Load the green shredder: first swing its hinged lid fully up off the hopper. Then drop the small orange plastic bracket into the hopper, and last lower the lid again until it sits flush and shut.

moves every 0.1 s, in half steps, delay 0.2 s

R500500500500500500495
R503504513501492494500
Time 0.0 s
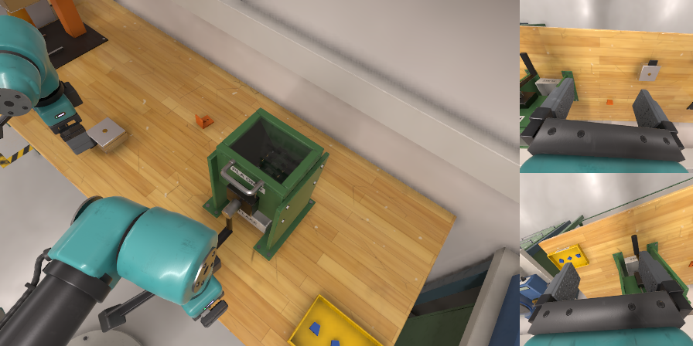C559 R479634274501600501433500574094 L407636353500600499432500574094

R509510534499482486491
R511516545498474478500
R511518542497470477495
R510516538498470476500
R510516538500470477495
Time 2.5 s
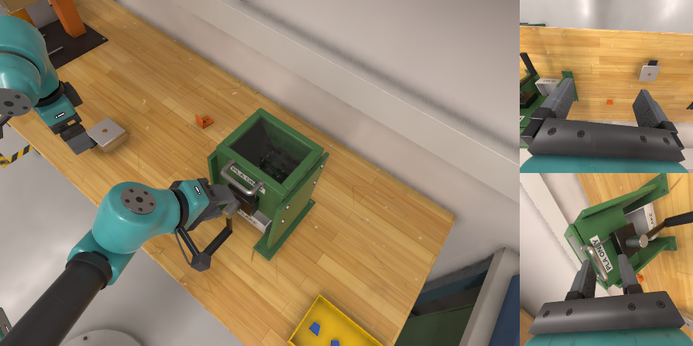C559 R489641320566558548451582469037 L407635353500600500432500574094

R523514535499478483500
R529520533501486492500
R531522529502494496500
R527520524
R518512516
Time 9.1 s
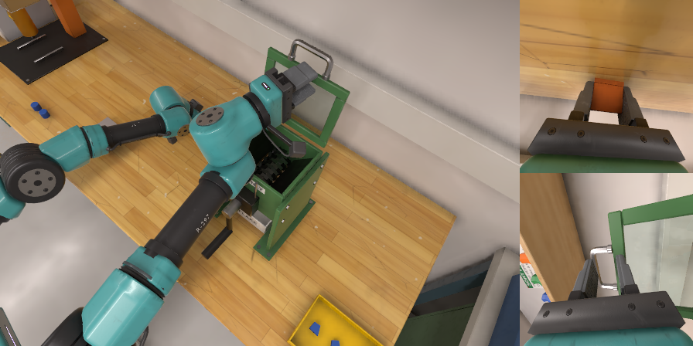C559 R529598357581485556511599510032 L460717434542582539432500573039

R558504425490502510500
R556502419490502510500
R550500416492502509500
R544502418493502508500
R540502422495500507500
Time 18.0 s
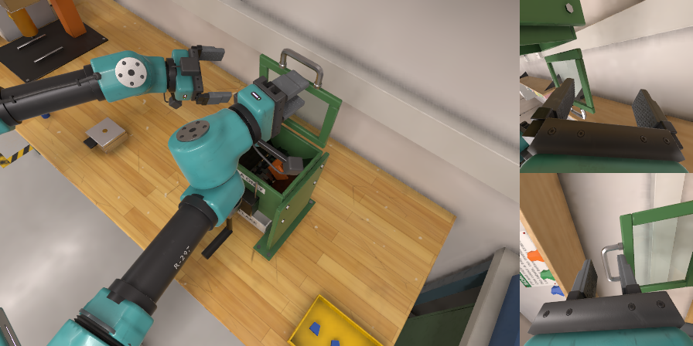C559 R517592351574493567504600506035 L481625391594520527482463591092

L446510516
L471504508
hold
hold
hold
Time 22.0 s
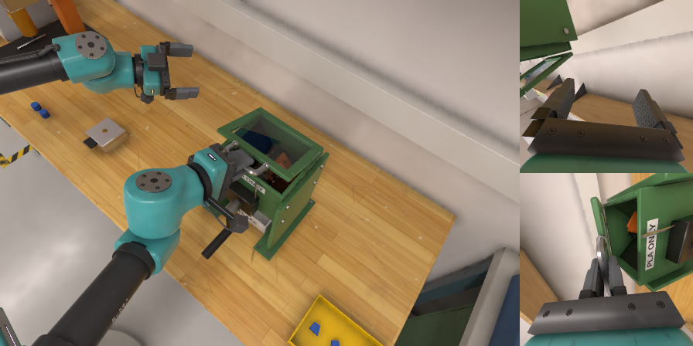C559 R498631332568539562475592469012 L467628395594521527482463591092

R496554495490500510500
R497544497492500509500
R499532498493500508500
hold
R500510500
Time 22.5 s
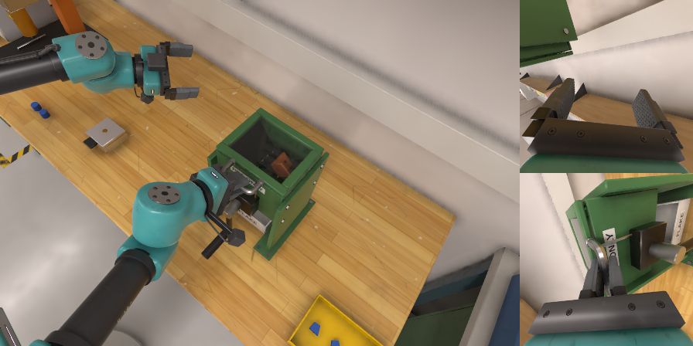C559 R497644331564550558469587461012 L467628395594521527482463591092

hold
hold
R500510500498500501516
hold
hold
hold
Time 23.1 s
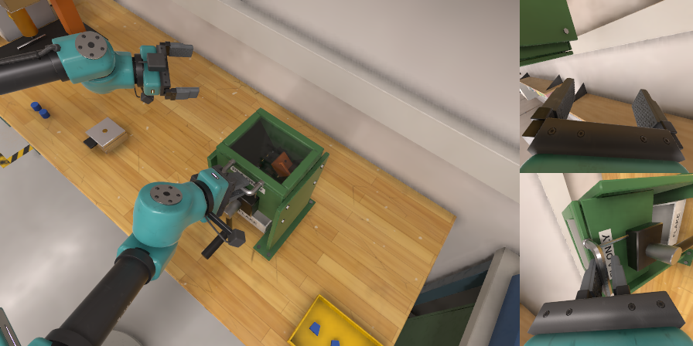C559 R497646331564551558468586460026 L467628395594521527482463591092

R497496500
R481482482
R459464461500500500540
R442452447500500500540
R438452445500500500540
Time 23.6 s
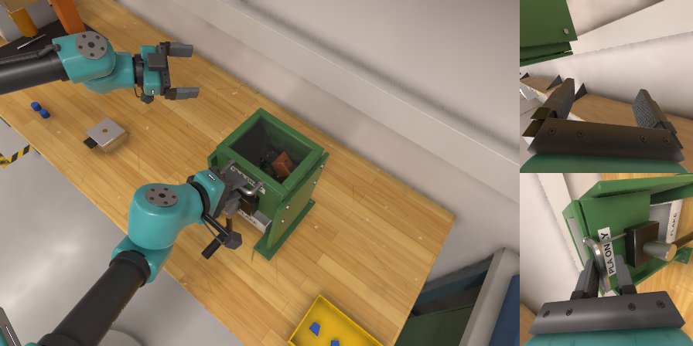C559 R492642327564551558468586460030 L467628395594521527482463591092

R440452445500500500540
R452462456500500500540
R469476471500500500537
hold
hold
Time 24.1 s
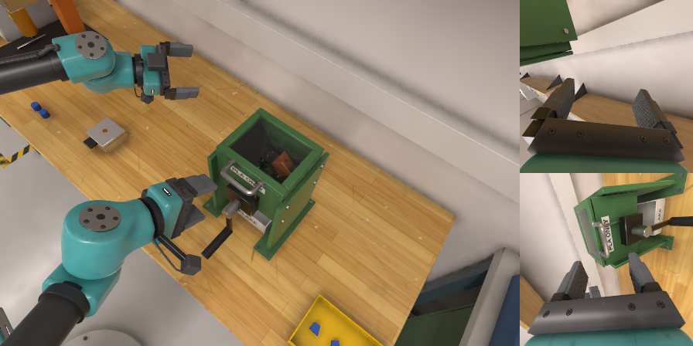C559 R478631314564550558468586461075 L467628395594521527482463591092

R501500502
hold
R500500500
hold
hold
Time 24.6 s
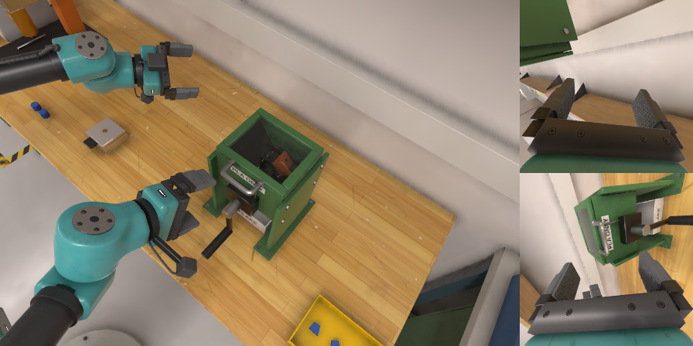C559 R478631314564550558468586460094 L467628395594521527482463591092

hold
hold
hold
hold
hold
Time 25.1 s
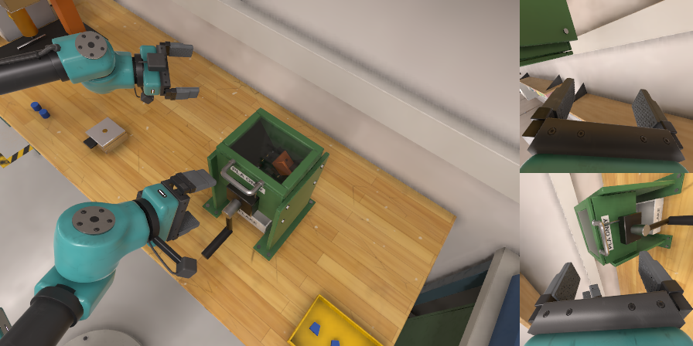C559 R478631314564550558468586460094 L467628395594521527482463591092

done
